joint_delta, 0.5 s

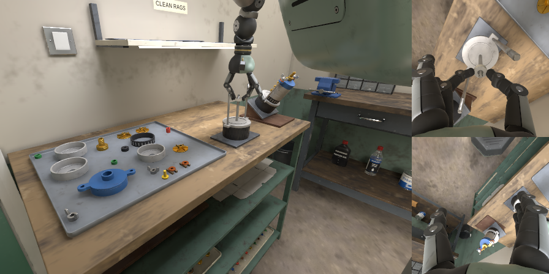R joints 140 36 -123 121 -70 33 79, 449 -185 362, 0 0 -100, 0 100 0, 126, tips 0 -75 145, 23 74 147, 0 74 147, -23 74 147. L joints 103 9 -120 72 -67 21 50, 618 79 174, 0 1 -100, 22 97 1, 20, tips 0 20 144, 23 -86 141, 0 -18 146, -23 -86 141. Torso joints 833. Base. Camera -153 219 343, 92 -2 -40, -2 -100 2

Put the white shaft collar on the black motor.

L431485483460539462491485t500496499i500500500m500506498r500500500 B500500500
